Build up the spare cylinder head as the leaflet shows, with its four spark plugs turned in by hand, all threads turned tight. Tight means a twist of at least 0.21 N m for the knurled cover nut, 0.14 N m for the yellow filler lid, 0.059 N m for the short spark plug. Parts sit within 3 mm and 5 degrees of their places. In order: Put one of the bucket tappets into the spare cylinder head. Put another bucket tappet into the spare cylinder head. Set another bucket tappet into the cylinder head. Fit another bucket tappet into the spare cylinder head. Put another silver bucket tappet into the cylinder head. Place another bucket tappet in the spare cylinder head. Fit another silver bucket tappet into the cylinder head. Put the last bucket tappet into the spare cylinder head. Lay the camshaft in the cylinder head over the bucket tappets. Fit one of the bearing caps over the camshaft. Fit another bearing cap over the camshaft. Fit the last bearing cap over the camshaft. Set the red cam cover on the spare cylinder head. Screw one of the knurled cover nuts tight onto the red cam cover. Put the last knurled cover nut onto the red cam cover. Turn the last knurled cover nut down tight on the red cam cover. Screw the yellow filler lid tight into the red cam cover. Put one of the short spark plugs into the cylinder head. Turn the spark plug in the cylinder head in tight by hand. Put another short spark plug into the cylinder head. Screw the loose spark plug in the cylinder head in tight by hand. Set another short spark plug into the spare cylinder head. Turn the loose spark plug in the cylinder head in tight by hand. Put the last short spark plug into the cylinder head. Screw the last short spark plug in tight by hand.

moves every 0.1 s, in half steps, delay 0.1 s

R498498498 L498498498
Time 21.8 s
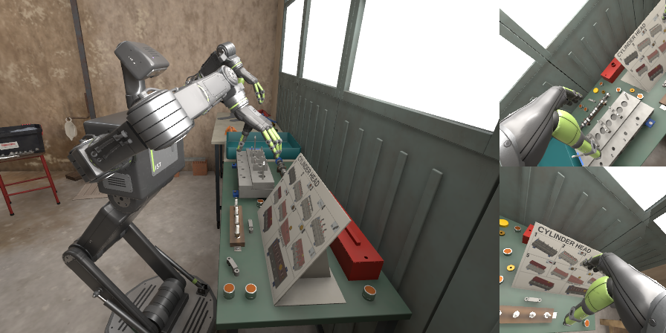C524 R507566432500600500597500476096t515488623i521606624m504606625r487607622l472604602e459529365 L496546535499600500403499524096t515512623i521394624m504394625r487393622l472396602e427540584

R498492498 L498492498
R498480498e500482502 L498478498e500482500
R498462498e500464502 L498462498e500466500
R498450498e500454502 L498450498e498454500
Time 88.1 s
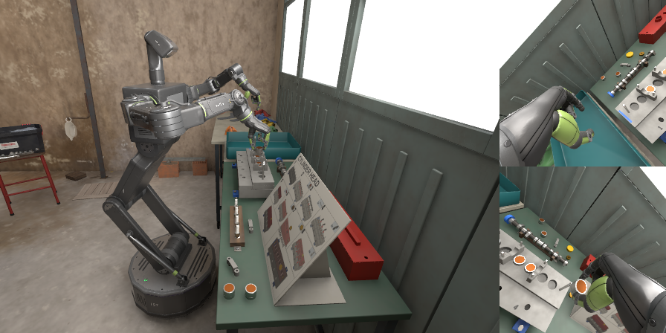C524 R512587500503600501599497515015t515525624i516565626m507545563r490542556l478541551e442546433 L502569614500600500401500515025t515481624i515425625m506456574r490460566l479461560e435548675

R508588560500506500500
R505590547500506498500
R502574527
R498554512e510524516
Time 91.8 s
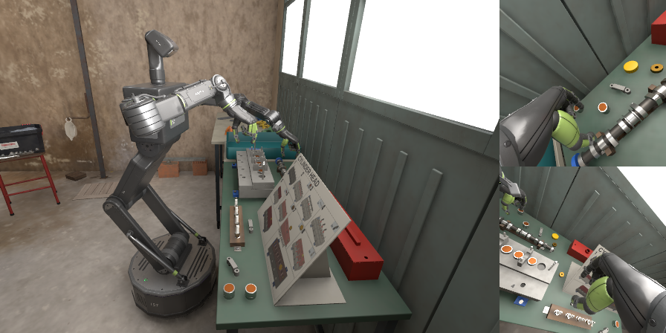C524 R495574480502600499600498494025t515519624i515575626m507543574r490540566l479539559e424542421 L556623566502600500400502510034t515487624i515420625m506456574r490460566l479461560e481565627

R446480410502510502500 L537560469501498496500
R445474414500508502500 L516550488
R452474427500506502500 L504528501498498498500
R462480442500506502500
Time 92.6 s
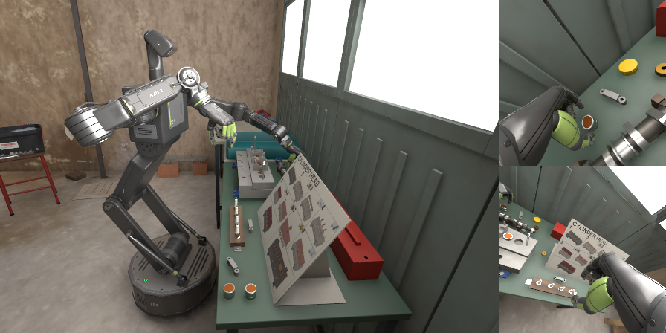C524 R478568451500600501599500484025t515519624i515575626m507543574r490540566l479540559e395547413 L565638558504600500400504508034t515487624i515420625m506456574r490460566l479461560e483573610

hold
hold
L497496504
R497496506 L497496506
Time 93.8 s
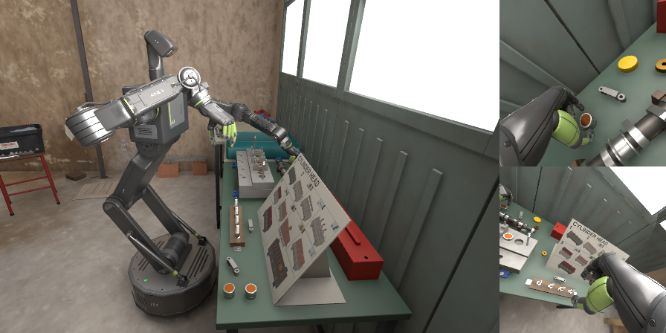C524 R478568451500600500599500484025t515519624i515575626m507543574r490540566l479540559e395547413 L565641558504600500400504508026t515482624i515425625m506456574r490460566l479461560e482574611

Lt500497500
Lt500497500i500504500
Lt500497500i500504500
Lt500497500i500504500
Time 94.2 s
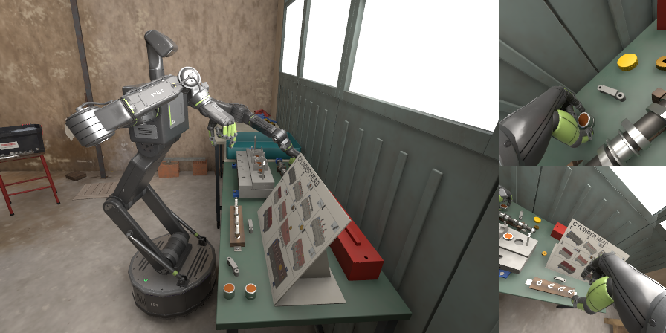C524 R478568451500600500599500484025t515519624i515575626m507543574r490540566l479539559e395547413 L565642558504600500400504508020t515478624i515429625m506456574r490460566l479461560e482576610

Lt500497500i500505500
Lt500496500i500505500
Li500505500
L497494504i500504499
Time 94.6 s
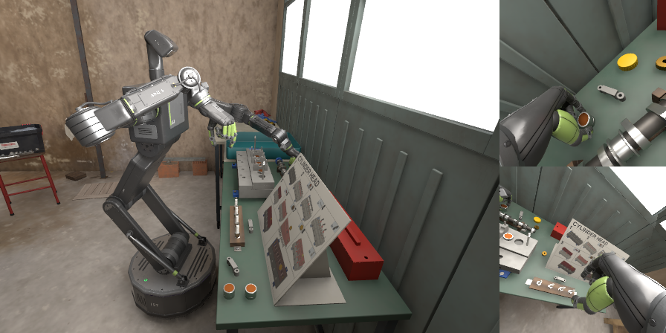C524 R478568451500600500599500484025t515519624i515575626m507543574r490540566l479540559e395547413 L565642558504600500400504508016t515476624i515433626m506456574r490460566l479461560e482576610

L497488504t501490498i502510497m500500498r500499498l500500498
L495464503t501484496i502515495m500500497r500500497l501500497e505478511
L490436503t501483495i502515495m500500497e507464523
L475414509500498500500t501482495i502516495m500500497r500500497l501499497e502456543
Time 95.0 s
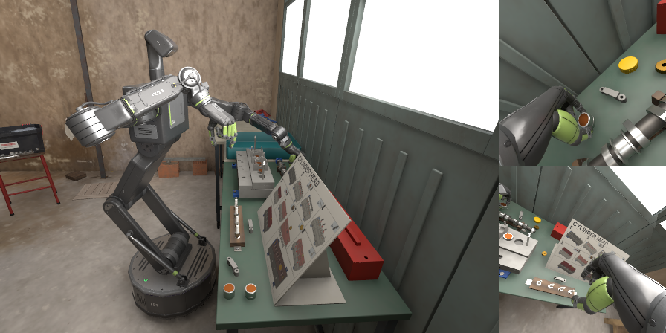C524 R478568451500600500599500484025t515519624i515575626m507543574r490540566l479540559e395547413 L565639559504600500400504508015t515476624i515435625m506456572r490459564l479461558e483574611

L456404512500494500500m500500497r500500497e499454552
L447400515500494500500m500500497l500500498e494454554
L441402516500494500500m500500497r500500497l500500498e493456550
L435408517500492502500e489460547
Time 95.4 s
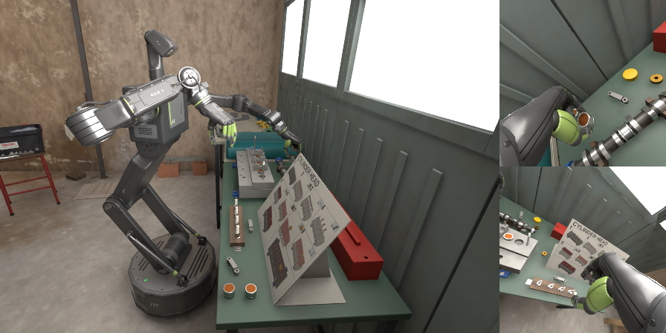C524 R478568451500600500599500484025t515519624i515575626m507543574r490540566l479539559e395547413 L555617561504600500400504505014t515475624i515435625m507456568r490460561l479460555e482564622

L425420520500492502500m500500497r500499497l500499498e485464548
L414434522500494502500e481470552
L404452525500494502500m500500497r500499498l500499498e479480548
L397470528500492500500e475488551
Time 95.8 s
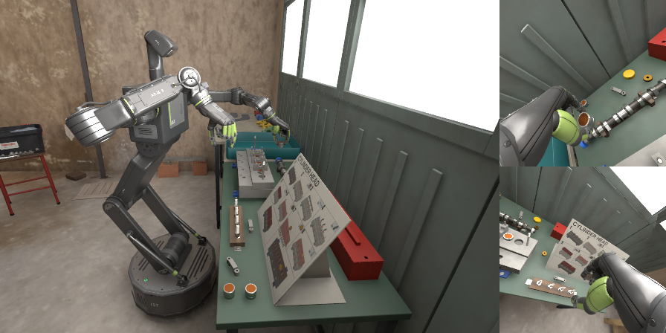C524 R478568451500600500599500484025t515519624i515575626m507543574r490540566l479540559e395547413 L538602565504600500400504499014t515475624i515435625m507456565r490459558l479459553e479556634

L393486529500492500500e476494543
L393496529500494502500m500499499r499499499l500499499e476496539
Re500500500 L397508526500494502500
L431536519500494502500
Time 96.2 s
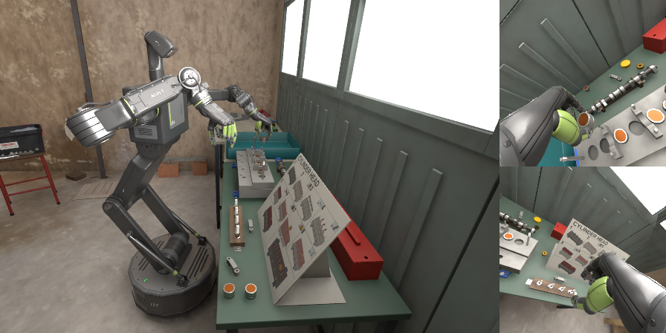C524 R478569452500600500599500484025t515519624i515575626m507543574r490540566l479539559e395548413 L516600571505600500400505494014t515475624i515435625m507455563r490458556l478458551e473554644

L464564509500496502500
L487566504
L498540502
L498518502
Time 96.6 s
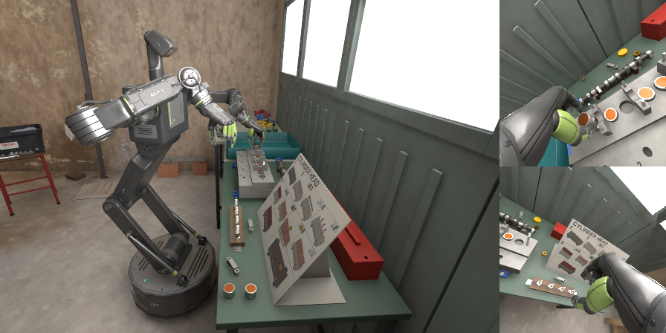C524 R478568451500600500599500484025t515519624i515575626m507543574r490540566l479539559e395546413 L509610573504600500400504492015t515475624i515435625m507455563r490458556l478458551e471559647

L498504502500498500500
hold
L498496500
L498500502
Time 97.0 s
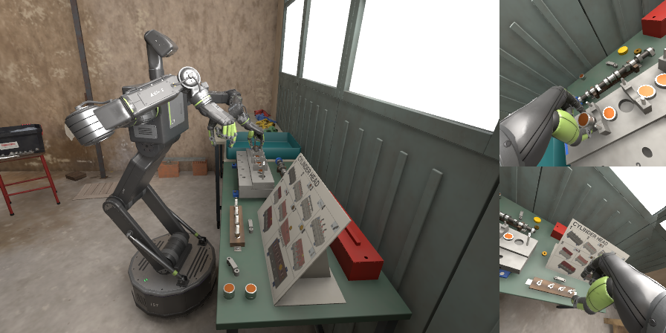C524 R478568451500600500599500484025t515519624i515575626m507543574r490540566l479540559e395546413 L509613573504600500401504491015t515475624i515435625m507455563r490458556l478458551e471560647

L499514504502500500500
L499528506
L499528504502500500500
L500520502
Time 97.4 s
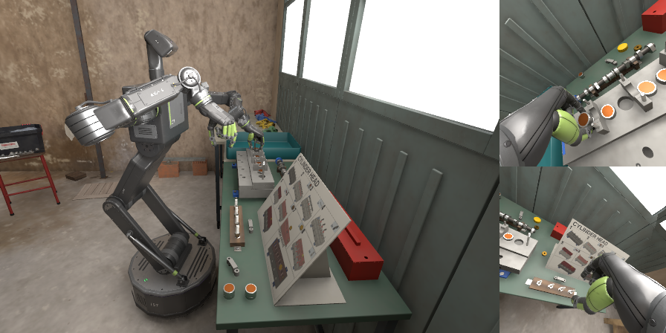C524 R478568451500600500599500484025t515519624i515575626m507543574r490540566l479539559e395546413 L509616573504600501400504491015t515475624i515435625m507455563r490458556l478458551e471562647

L498516502
L498514502
L498508502
hold
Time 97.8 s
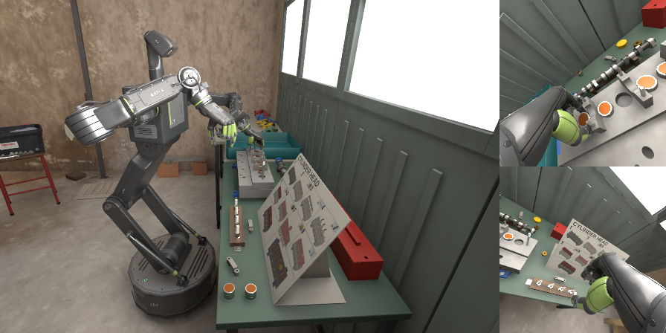C524 R478568451500600500599500484025t515519624i515575626m507543574r490540566l479539559e395546413 L509620573503600502401504491015t515475624i515435625m507455563r490458556l478458551e471564646

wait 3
L500498502
L500500500
hold
hold
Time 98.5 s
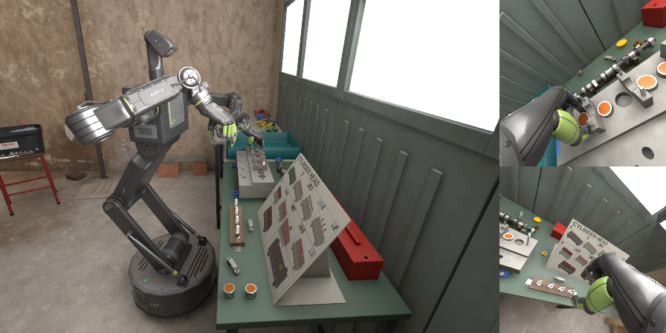C524 R478568451500600500599500484025t515519624i515575626m507543574r490540566l479540559e395546413 L509621573504600502401504491015t515475624i515435625m507455563r490458556l478458551e471564646

hold
R507516479496502499500t500494500i500505500 Lt501491498i501508498
R517536454494504501500 Lt501500500i500501500
R521554434492506501500 Lt500502500i500498500
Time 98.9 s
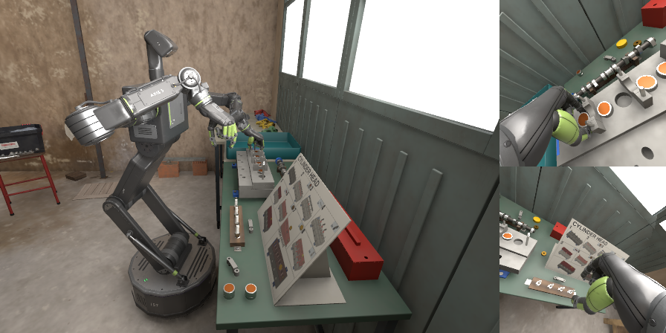C524 R479569450500600499599500484026t515518624i515576626m507543574r490540566l479539559e394547413 L509621573503600502401504491015t514475624i515435625m507455563r490458556l478458551e471564646

R525560423490508501500 L498494502t500504500i500496500
R528562419490510501500 L497472506500502500500t500506500i500492500m500501503r500501502l500501501
R527562421488508500500 L496446514t500506500i500492500m500501507r501503503l501502505
R527562421488508500500 L493428535500506500500t500502500i500495500m500502507r500501506l500501503
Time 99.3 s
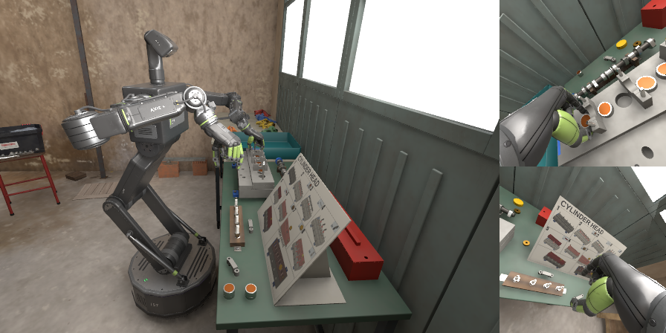C524 R484583433498600493598500478033t515513624i515580626m507543574r490540566l479540559e392550413 L509619573503600502400503491021t514479624i515430625m507455563r490458556l478458551e471563647

R527562421488508500500 L490424555500510502500m500501507l501501506e460452553
R527562421488508500500 L489424565500510502500t501499500m499500505r500500504l500501504
R529562423490510499500 L489426567500510502500r500500502
R529564421490510501500 L489426567500512502500r500500502l500501502
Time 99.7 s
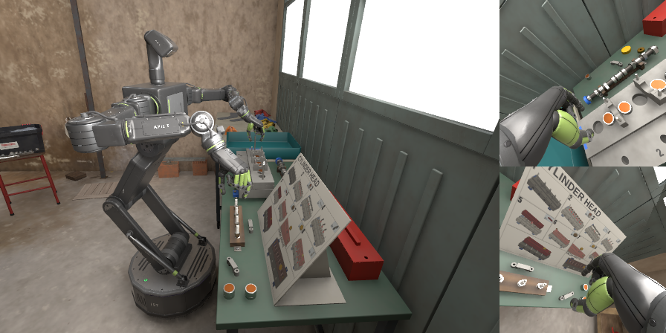C524 R491597415496599484596499472033t515513624i515580626m507543574r490540566l479540559e394552413 L508603583503600502400503497025t514481624i515425625m507457572r490460562l478460557e463555657

R529562419488508500500e534506501 L489426567498512502500r500500502
R529564419488508500500 L489426567498512502500m500500501r500500502l501500501
R531560422488508500500 L489428567500512502500r500500502
R529564421490508503500 L489428567502512502500
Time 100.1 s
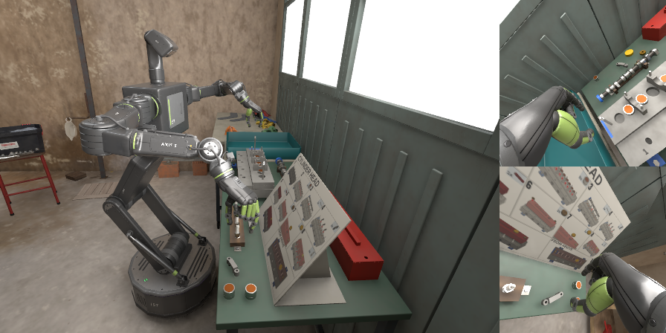C524 R497611396494597477594498466033t515513624i515580626m507543574r490540566l479540559e401554414 L505587597502600500400502506025t515481624i515425625m506457574r490460565l478461559e448549669

R531564422490510501500 L487428565500510502500
R529566423490510501500 L488438557500508502500
R528566431490508501500 L492452545500508502500
R518562456492504501500 L494472525
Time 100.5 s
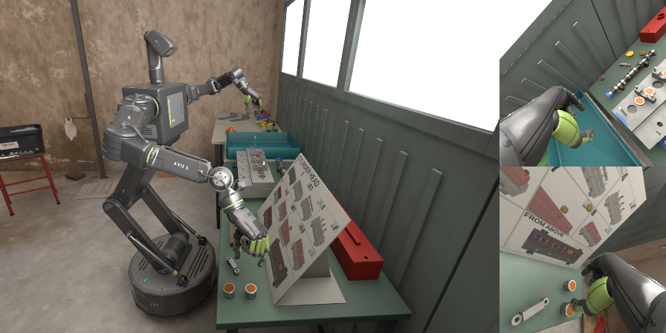C524 R503626378490595470592497460033t515513624i515580626m507543574r490540566l479540559e414560417 L503572611500600500401500514025t515481624i515425625m506457574r490460566l479461559e436548674

R509552481
R503528496
R500506500
hold
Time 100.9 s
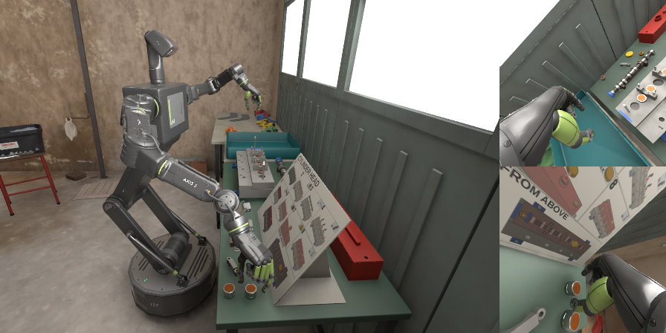C524 R506637372488594467591497459033t515513624i515580626m507543574r490540566l479540559e421565421 L503569614500600500401500516025t515481624i515425625m506457574r490460566l479461559e434548675

hold
hold
hold
R502498502
hold
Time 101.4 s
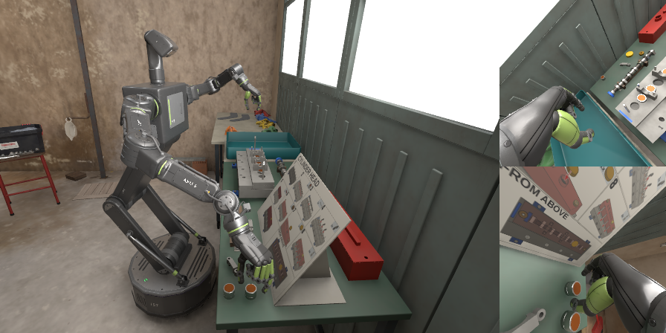C524 R506637372489594467591496459033t515513624i515580626m507543574r490540566l479540559e421565421 L502569614500600500401500516025t515481624i515425625m506457574r490460566l479461559e435548675

R500496500
hold
R500496502
hold
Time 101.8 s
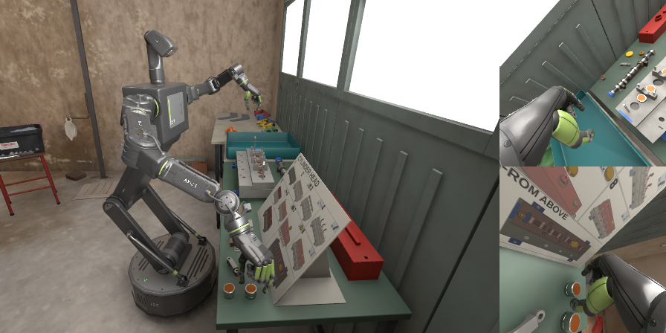C524 R506637372489594467591496459033t515513624i515580626m507543574r490540566l479540559e422566421 L502569614500600500401500516025t515481624i515425625m506457574r490460566l479461559e435548675

R496500501t500507500i500495500
R490504501
R488510500i500495500e500498498
R492516501t500504500i500494500
R496514499t500504500i500494500
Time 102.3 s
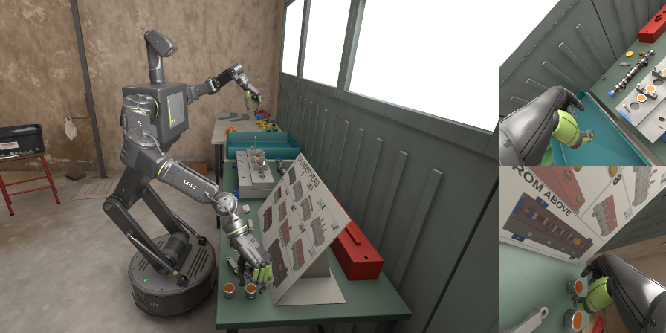C524 R505639372489594467591496459024t515520624i515575626m507543574r490540566l479540559e421565421 L502569614500600500401500516025t515481624i515425625m506457574r490460566l479461559e435548675

Ri500494500
Rt500504500i500493500
Rt500504500i500494500
Rt500504500i500493500
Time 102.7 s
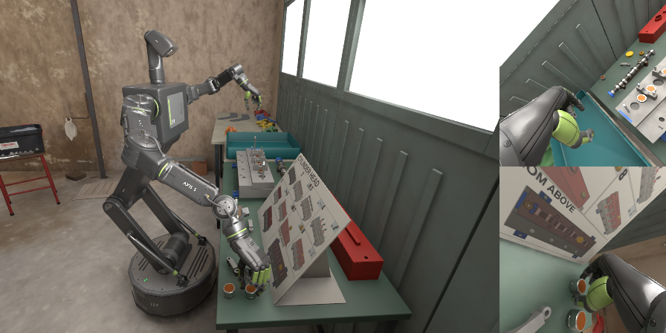C524 R505641371489594467591496459018t515523624i515568626m507543574r490540566l479540559e422566421 L503569614500600500401500516025t515481624i515425625m506457574r490460566l479461559e435548675

Rt500503499i500495499
Rt501510498i502489497m500500498r500500498l500500499
Rt502517496i503484495m500500497r500500497l500500497
R498496502t502519495i503483494l501500497
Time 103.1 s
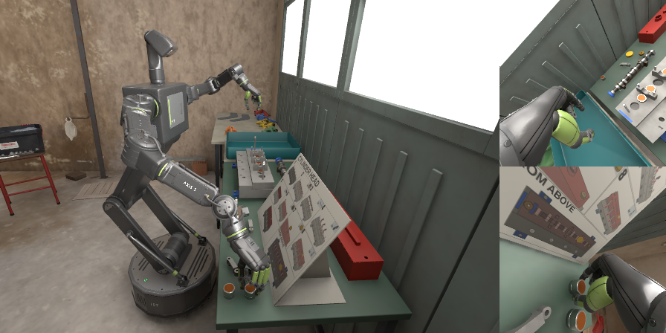C524 R505641371489594467591496459015t515524625i515565626m507543573r490540565l479540559e422566421 L502569614500600500401500516025t515481624i515425625m506457574r490460566l479461559e435548675

R500494502t502520495i503482494m500500497r500500497
R499476504m500500497r500500497l501501498
R499450508m500500497l500500498
R498432526500498500500m500500497r500500497l500500498 L498498502
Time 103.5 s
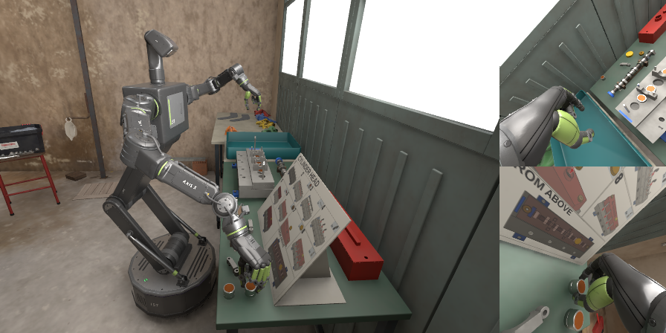C524 R505638372489594467591496459014t515525625i516564626m507544570r490540562l479540555e421565421 L503569614500600500401500516025t515481624i515425625m506457574r490460566l479461559e435548675

R498426556500494500500m500500497r500501497l500500498
R499426577500492500500
R500428585500490500500t502519495m500500497r500501497l500501498
R502430587500490500500
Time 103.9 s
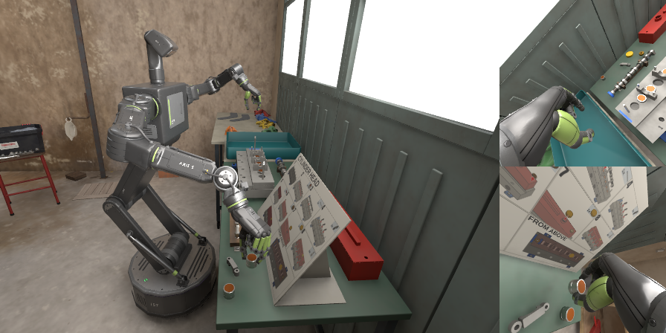C524 R505623384491594467593496463014t515525625i516564626m507544566r490541559l478540553e414559417 L502569614500600500401500516025t515481624i515425625m506457574r490460566l479461559e435548675

R502432587500490500500e489474494
R502432587500490500500m500501498r500501499l500501499
R502432587502490500500
R502434587502490502500
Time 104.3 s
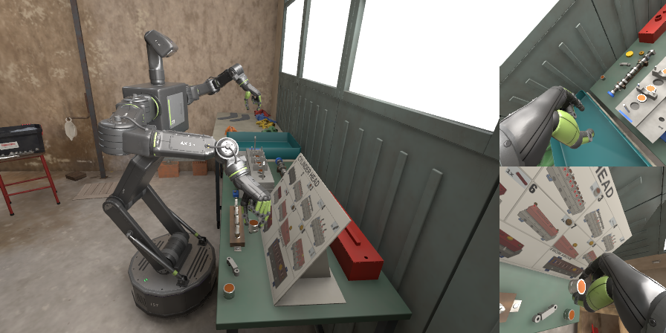C524 R506610401493594465595495469014t515525625i516564626m507544564r490541557l478541552e410554416 L503569614499600500401499516025t515481624i515425625m506457574r490460566l479461559e435548675

R502436587500490502500r500502499
R501436591500490500500
R501440591500490500500
R501448593500490500500
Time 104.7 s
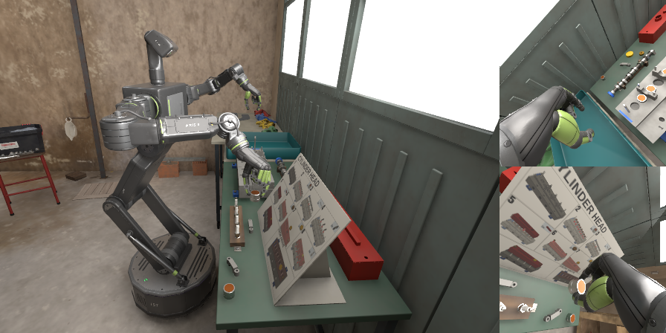C524 R507595422496594465597496477015t515525625i516564626m507545563r490543556l478542551e412551416 L503569614500600500401500516025t515481624i515425625m506457574r490460566l479461559e435548675

R503454597502490500500e535476513
R502466601502490502500
R501474605500488502500
R501484605500488500500
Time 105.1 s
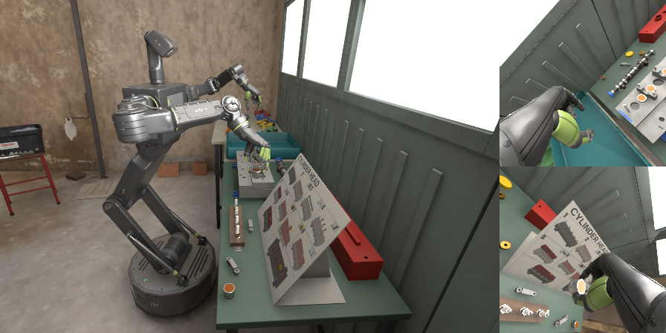C524 R508586444498594465599496485015t515525625i516564626m507545563r490543556l478542551e420547419 L503569614500600500401500516025t515481624i515425625m506457574r490460566l479461559e435548675

R501488605500490498500t503519495
R502494603500492500500
R501498607500490500500e565486543
R501498607502490500500
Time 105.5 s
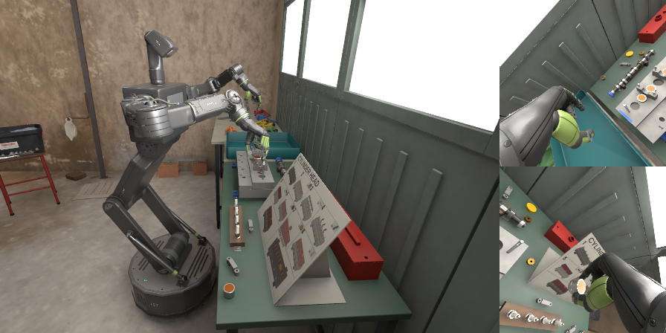C524 R509585467501594465600496493015t516525625i516564626m507545563r490543556l478542551e432545426 L503569614500600500401500516025t515481624i515425625m506457574r490460566l479461559e435548675

R501496607502490500500
R501498605500490500500
R503498605500490500500e562490565
R503498605500490500500e559488571
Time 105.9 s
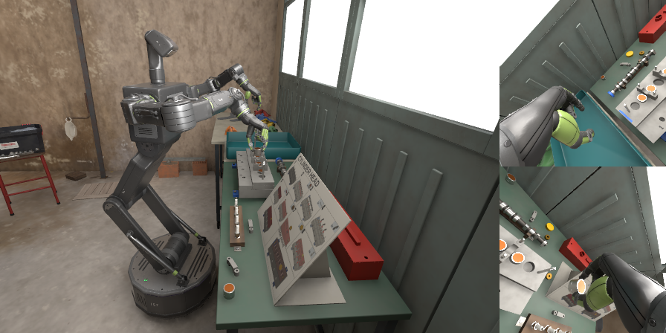C524 R510585491504594466600496500015t516525625i516564626m507545563r490543556l478542551e446543437 L503569614500600500401500515025t515481624i515425625m506457574r490460566l479461559e435548675

R501496605500490500500e554490574
R502498603502490500500e550496578
R501498605502490500500e545498581
R502498603500490498500e539496582
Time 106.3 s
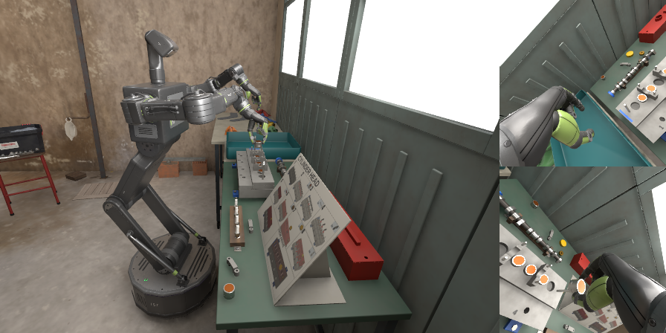C524 R511585512506594466600496507015t516525625i516564626m507545563r490543556l478542551e458541453 L503569614500600500401500515025t515481624i515425625m506457574r490460566l479461559e435548675

R502496603500490498500
R502498603502490500500
R500502603502488500500
R499522591500488498500
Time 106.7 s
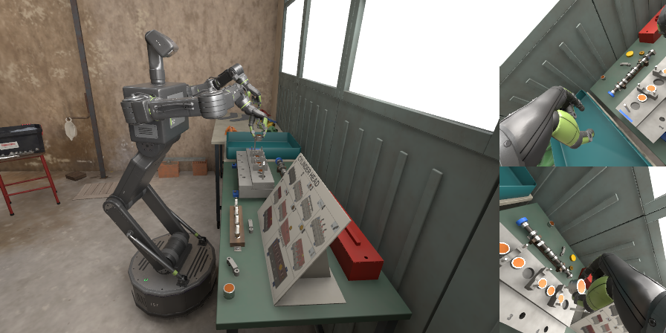C524 R512585536508594467599497514015t516525625i516564626m507545563r490543556l478542551e466541472 L503569614500600500401500515025t515481624i515425625m506457574r490460566l479461559e435548675

R500554569500488498500e512524558
R499582538502488500500
R498594514502490498500
R496590499500494498500
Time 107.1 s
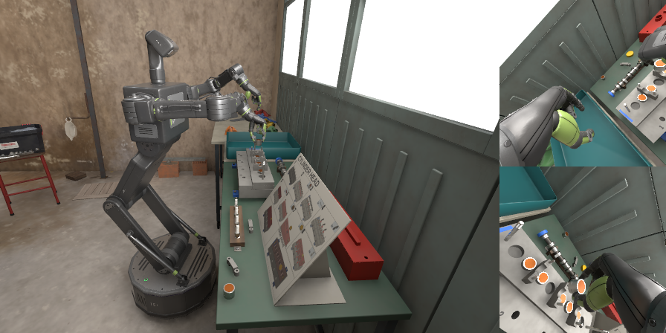C524 R512596552511594467597496523015t516525625i516564626m507545563r490543556l478542551e469546485 L503569614500600500401500515025t515481624i515425625m506457574r490460566l479461559e435548675

R496568497500496500500
R496538499
R498514500
R498500498
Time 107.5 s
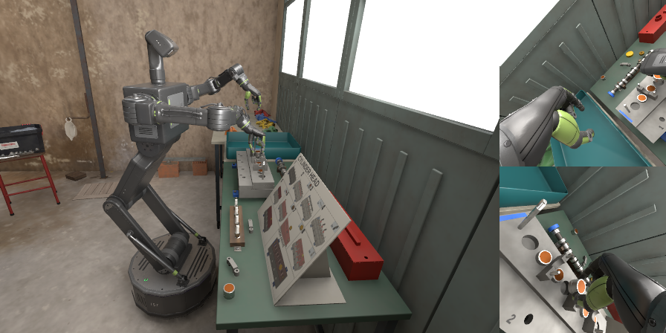C524 R512612552512594468596496526015t516525625i516564626m507545563r490543556l478542551e469555485 L503569614500600500401500516025t515481624i515425625m506457574r490460566l479461559e435548675

Rt503520495i502483495
hold
hold
hold
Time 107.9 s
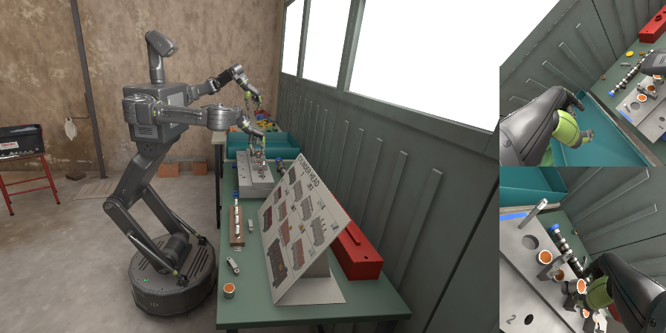C524 R512612552512594468596496526014t517525625i516565626m507545563r490543556l478542551e469555485 L503569614500600500401500516025t515481624i515425625m506457574r490460566l479461559e435548675

R495498495
hold
hold
hold
